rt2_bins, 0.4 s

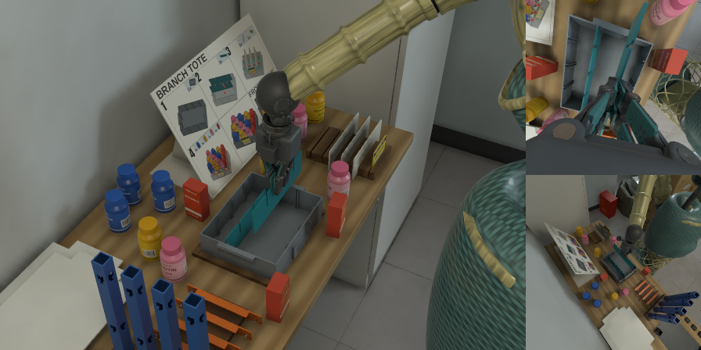R 502 271 169, 1 -1 -100, -84 -55 0, 2. Base. Camera -461 813 1187, 66 -34 -67, -47 -88 -1

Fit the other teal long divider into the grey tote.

0 124 134 105 128 128 128 255 128 128 128
